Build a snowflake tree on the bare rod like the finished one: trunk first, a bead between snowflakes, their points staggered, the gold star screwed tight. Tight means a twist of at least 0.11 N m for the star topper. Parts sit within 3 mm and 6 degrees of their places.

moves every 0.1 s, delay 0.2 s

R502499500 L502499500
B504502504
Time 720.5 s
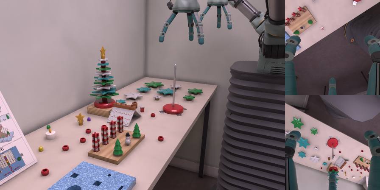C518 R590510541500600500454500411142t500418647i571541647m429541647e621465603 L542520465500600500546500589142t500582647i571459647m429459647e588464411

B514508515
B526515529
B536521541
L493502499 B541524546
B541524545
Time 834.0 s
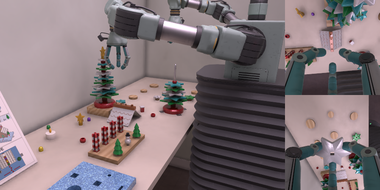C518 R551531623500600500539500408047t500468646i527515646m473516646e619487618 L472555505501600504489496599034t500525647i522488646m478488647e496508434

R488466460500488499500 L464538439498477500500
R488472456500492500500 L469542439499478500500
R489478452 L473545440499480500500
R490487449500498500500 L479549441499482500500
R492495448 L483552444498484501500
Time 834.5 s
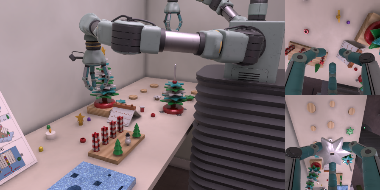C518 R545515605500600500556500417046t500468646i527515646m473516646e612476610 L455574476501600502452499588034t500525647i522488646m478488647e497519416

R494504448 L488554452499487501500
R497511449 L493551462499490501500
R499518452 L497540476500494500500
R501523454 L500527488
R502527456 L501513497
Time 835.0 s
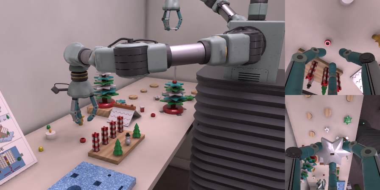C518 R542516581501600501557501418046t500468646i527515646m473516646e603477608 L448598453500600500433500575034t500525647i522488646m478488647e500533405

R503530457 L502505500
R504532459
R505533460i483492493m516493494
R506535461
R506536462
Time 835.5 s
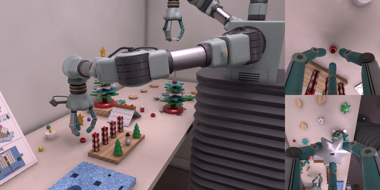C518 R543530560500600501557501418046t500468646i527515646m473516646e592484607 L448604452500600500432500574034t500525647i522488646m478488647e501535405

R506536463
R505534465
R504526470
R503518477
R502508487
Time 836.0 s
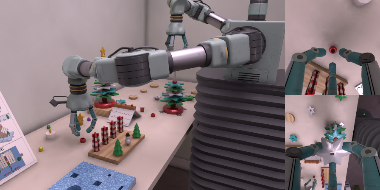C518 R545547543500600501557501418046t500468646i527515646m473516646e578494602 L448604452500600500432500574034t500525647i522488646m478488647e501535405

R501502495499500501500
R501499500
hold
hold
hold
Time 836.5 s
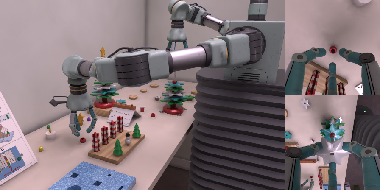C518 R545550538500600500557500418046t500468646i527515646m473516646e576495601 L448604452500600500432500574034t500525647i522488646m478488647e501535405

hold
R502499502 L502498501
hold
L502498502
hold
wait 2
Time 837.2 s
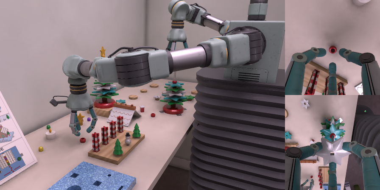C518 R545550538500600500557500418046t500468646i527515646m473516646e576496601 L448604452500600500433500574034t500525647i522488646m478488647e501535405

R502502500500501500500 L502501500499500501500
R503505500501501500500 L502504500
R503507501501501500500 L502510500
R502508501i483493494 L502515500
R502509500 L502516501
R502510500 L501514501
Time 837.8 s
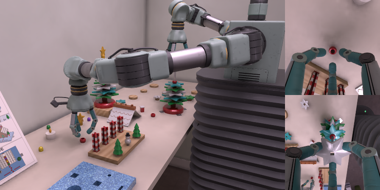C518 R545552538500600501556501417046t500468646i527515646m473516646e575497601 L448607452500600499433500574034t500525647i522488646m478488647e501537406

R502510500 L501510501
R501510501 L501506500
L502502500
R502503500 L502500500
hold
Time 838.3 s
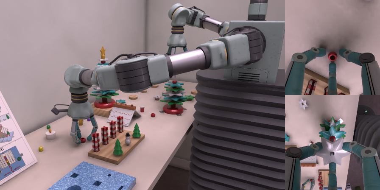C518 R545558538500600501556501417046t500469646i527516646m473516646e574500602 L448613452500600500432500574034t500525647i522488646m478488647e501539406

R502499500
hold
R502500500 Lt500495500i497501501m504502500
R502506500 Lt500494500i496502501m505503500
R502515501 Lt500494500i496502500m505503500
R502528501 Lt500494500i495503500m505503500
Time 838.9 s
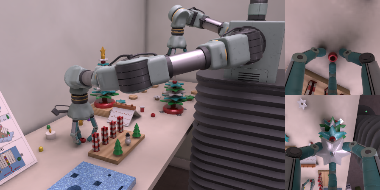C518 R545558538500600501556501417046t500469646i527516646m473516646e574501602 L448613452500600500432500574030t500523647i521488647m480489647e501539406

R502536500 Lt500494500i495503500m505503500
R502534500 Lt500494500i495503500m505503500
R502524500 Lt500498499i498501499m502501499
R502512500 Lt500495497i494503496m506504496
Lt500492496i490506495m510507494
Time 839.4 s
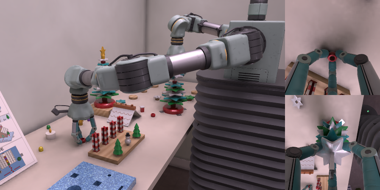C518 R545572538500600501556501417046t500469646i527516646m473516646e572510603 L448613452500600500432500574019t500516648i516491648m485491648e501539406

Rm517494494 Lt500490495i488507494m513508493
Lt500493497i492504496m509506495
hold
hold
R502498500t500506498i491496497m509497497 L502487501
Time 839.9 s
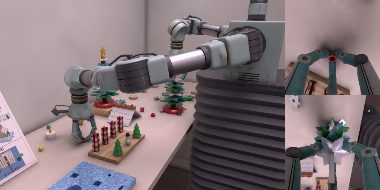C518 R545574538500600501556501417046t500469646i527516646m473516646e572511603 L448613452500600500433500574017t500515647i515491646m485491647e501539406

R502496500t500499500i499500500m501500500 L503475502500499500500
R502493500t500498500i501501500m499501500 L509457507500497500500
R502488501t500498500i502501500m498501500 L518446514500494500500e499479496
R501480503t500497500i503502500m497502500 L530441525500489500500
R500473507500501501500t500494500i506504500m495504500 L540443533500485500500t500492497i492505496m511507495
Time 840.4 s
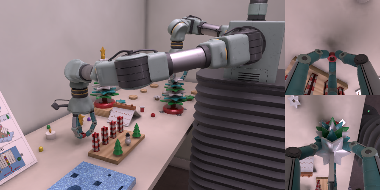C518 R546573538500600501556501417050t500466646i528516647m471516647e572510603 L450603454500600500431500572017t500515647i515491646m485491647e501533404

R499474519500504501500t500495500m495503500 L547448540500481500500t500492496i490506495m512507494
R500483534500506500500i504502500 L551453543500479500500t500491496i489506495m513508494
R506500551499511500500 L554458546500477499500
R513517562499515500500 L555461547500475499500
R525533564500519500500 L556463548500472499500m512508493
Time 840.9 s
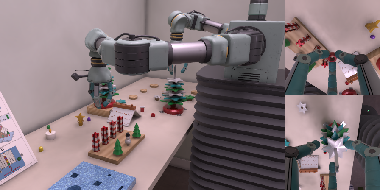C518 R545564547500600501552501414063t500461646i534520647m466520647e582505609 L469579470499600500414499551017t500515647i515492646m485491647e499524408

R534543559500522500500 L557465548500471499500
R543549549500522500500e565531526 L557468547500470499500
R549551539500521500500 L558470547500470499500
R550551528501517500500 L558472548501471500500
R546548519501514500500 L558474548501472500500
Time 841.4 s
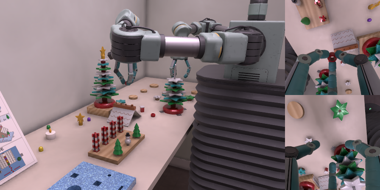C518 R558582574500600500522500402064t500460646i534520647m465520647e612519624 L494563493499600499400499507017t500515647i514492646m485491647e495520428

R532538510500509500500 L558476548501474499500e506487565
R518526504 L558478548500476499500e511484566
R507513500 L559482549500478499500e517485569
L559486549500480499500e522487568
L556490546501484499500
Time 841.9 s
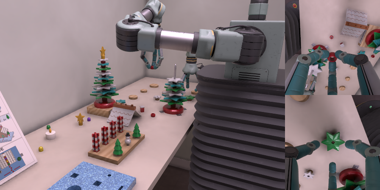C518 R574600582500600500505500400064t500460646i534520647m465520647e627528626 L521551517499600499406499466017t500515647i514492646m485491647e498514459

L550495540501487500500
L537499529t500492496i492504496m510508494
L524501518t500493497i493503497m509507495
L511501508
hold
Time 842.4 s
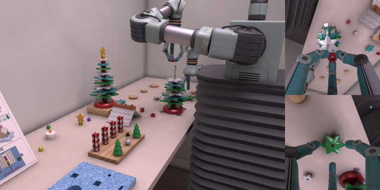C518 R574601582500600500505500400064t500460646i534520647m465520647e627528626 L544549537500600499416499446017t500515647i514492646m485491647e508511482

R500499499 Li494504497
hold
hold
hold
hold
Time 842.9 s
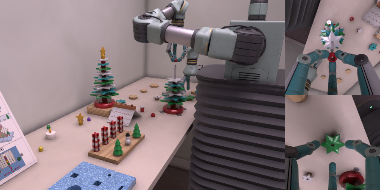C518 R574601582500600500505500400064t500460646i534520647m465520647e627528626 L545549539500600500416500446017t500515647i514492646m485491647e508512483

R500498498 L500499498
R500498497 L500499497
hold
hold
hold
R500502499t500503500i497498500m503498500 L501501498499499503500
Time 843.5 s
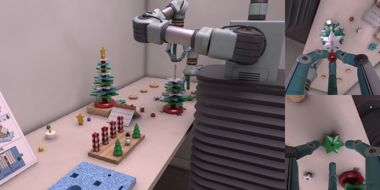C518 R574601582500600500505500400064t500460646i534520647m465520647e627528626 L545549538500600500415500447017t500515647i514492646m485491647e508512483

R500506499i495497499m504497499 L501502498499499506500
R500512499i497499500m503498500 L502502498498500508500
R501517499t500504499i495497499m505497499 L503502498498500508500
R501518499t500501500i501500500m500500501 L502504498499500506500e505492505
R500516499 L501506499e502497502
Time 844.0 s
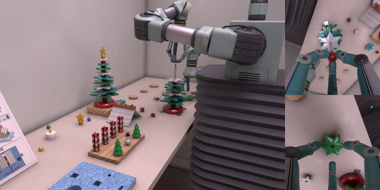C518 R574605582500600500505500400056t500464646i530518646m469518646e626530626 L545550538491600497416491446017t500515647i514492646m485491647e510509485

R500511498 L500508499500500501500t499493497m511507495e500500500
R500507498501500500500 L500509498
Ri500501500 L501511498
R501501499 L501510498
L501507498t499493497i494503498
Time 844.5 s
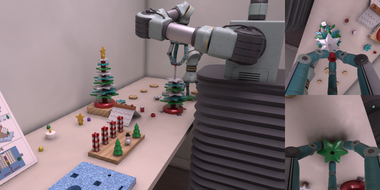C518 R574611582500600500505500400056t500464646i531518646m469518647e625533625 L545555538488599497417489446017t500515647i515492646m485491647e510509486

hold
R500498499
hold
hold
Lt499492497i493504497m511508494
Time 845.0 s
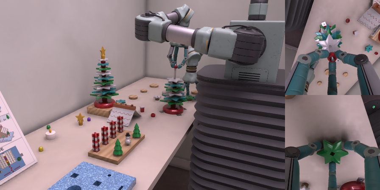C518 R574611582500600500505500400056t500464646i531518646m469518647e625533625 L546557538489599497417489446017t500515647i515491647m485491647e510511486

Rt500504500i497498500m505498499 L500499499t499492496i493504496
Ri496498500m505497499 L500505499t499492496i492504496
Rt500505500i496498500m505497499 L500512499t499492496
Rt500504500i496498500m504498500 L501524498t499492496
Rt500504500i497498500m504498500 L500530498t499492496
Rt500504500i497498500m504498500 L501528498t499492496
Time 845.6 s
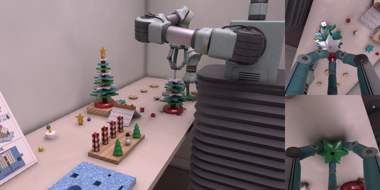C518 R574611582500600500505500400046t500469646i527516646m474515646e625533625 L545561538489599497417489446017t500515647i515491647m485491647e509514486

Rt500499500i499499500m499500500 L500520499t499492496i492504496m512509493
Rt500504498i495497498m505497498 L501510498
Rt500509497i489493496m511493496 Lt499492496
Rt500513496i485491494m516491494 Lt499491496i491505496
L500499499t499491496m513509493
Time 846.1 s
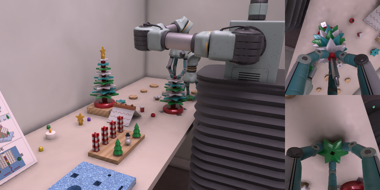C518 R574611582500600500505500400042t500471646i525515646m475514646e625533625 L546570538489599497417489446017t500515646i514491646m485491647e509521486

Lt499491496
hold
Ri486493495m514491494
R500497499 Lt499493497i493503497m510507495
R500488499 L500497498t500498499i498501499m503502498
R500476498 L500496498t500501500i501500500m499500500
R499458495500497500500 L500493498t500502500i502499500m498499500
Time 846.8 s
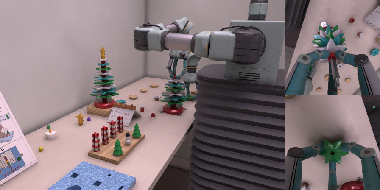C518 R574611582500600500505500400040t500472646i524514646m476514646e625533625 L545570538489599497417489446017t500515646i514491647m485491647e509521486

R496443492500492500500e496471502 L500489499t500503500i503499500m498499500
R494431489500487500500e491463500 L499482498t500504500i504498500m497498500e501495501
R492425487500482500500 L495476496t500507500i506497500m495497500e497486494
R491424484500477499500 L481475489500500499500t500506500i504498500m496498499
R489424482500474499500 L464477483500500498500
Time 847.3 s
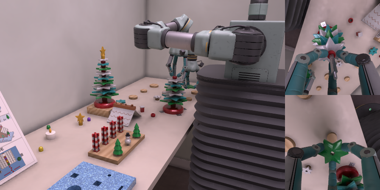C518 R572588579499600500516500401040t500472646i524514646m476514646e623519626 L545566538489599497417489446026t500520647i518490647m481489647e509518485

R487424479500472499500 L446483475501500497500
R484425476500470500500 L434491469501500497500
R482429471500469500500e470452482 L428499466501500496500
R479435467500470500500e467453478 L427503466501500496500
R477451464500475499500 L428505466501500496500
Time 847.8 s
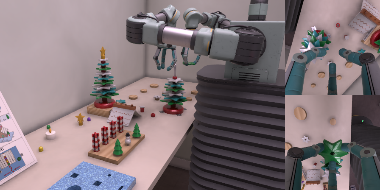C518 R566553570500600500557500418040t500472646i524514646m476514646e612498620 L523558528492600498416492446034t500525647i521488647m478487646e499512463

R476469462500480499500 L429507467501500496500
R474494460500482500500 L433506469501500497500
R472514458500484500500 L440506472501500498500
R473530459499485500500 L455503479
R476536463499487500500 L471502486
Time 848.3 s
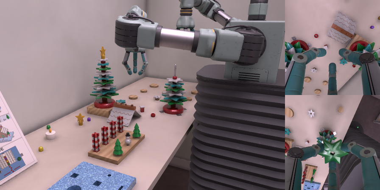C518 R555537553500600501583500445040t500472646i524514646m476514646e592487608 L490561513500600500416500446034t500525647i521488647m478487646e495514442

R482529471499492501500 L487500494
R489518480 L497499498
R495507490
hold
hold
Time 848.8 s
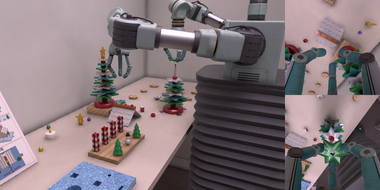C518 R545550539500600500590500457040t500472646i524514646m476514646e577493601 L480563508500600500416500446034t500525647i521488647m478487646e495513439

R501499500
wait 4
R502499500 L502498500
hold
hold
L501499500
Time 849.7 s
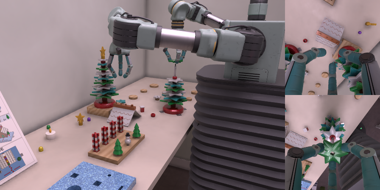C518 R545550538500600500590500457040t500472646i524514646m476514646e577493601 L480562508500600500416500446034t500525647i521488647m478487646e495513439

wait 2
R501501500500499502500
R502504500501499503500
R502507500
R502508500
R501508500
R501509500
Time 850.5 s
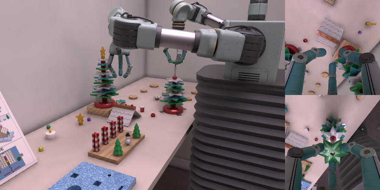C518 R545553539497600501591503458040t500472646i524514646m476514646e577494601 L480562508500600500416500446034t500525647i521488647m478487646e495513439

R501510500
R501510499
R501507499
hold
hold
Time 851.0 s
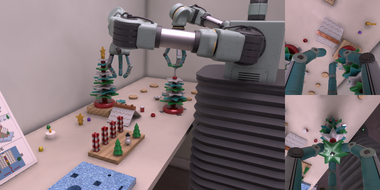C518 R545557539498600501591502458040t500472646i524514646m476514646e576497602 L480562508500600500416500446034t500525647i521488647m478487646e495513439

hold
R502503500
R502509500
R501518500
R501524500
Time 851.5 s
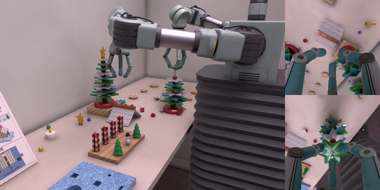C518 R545560539497600501591503458040t500472646i524514646m476514646e575499602 L480562508500600500416500446034t500525647i521488647m478487646e495513439

R501522500
R502515500
R502507500
hold
R501500500
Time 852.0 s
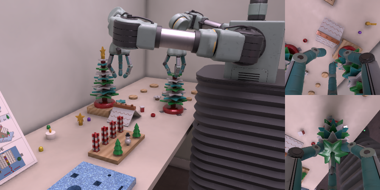C518 R545568539498600501591502458040t500472646i524514646m476514646e574504603 L480562508500600500416500446034t500525647i521488647m478487646e495513439

hold
hold
R501497500t500508497i491494496m511493495
R501496500t500503499i497498499m504498499
R501493500t500499500i501500500m499500500
R502491500t500498500i502501500m498501500
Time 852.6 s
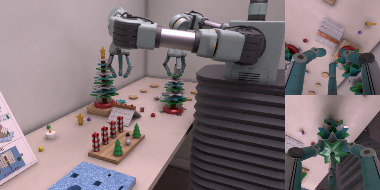C518 R545568539498600501591502458041t500472646i524514646m475514646e574504603 L480562508500600500416500446034t500525647i521488647m478487646e495513439

R503485500t500497500i503502500m498502500
R506480502t500496500i503502500m497502500
R516479510500503500500t500495500i505503500m495503500
R529483520499506500500t500496500
R540493536499511500500m498502500
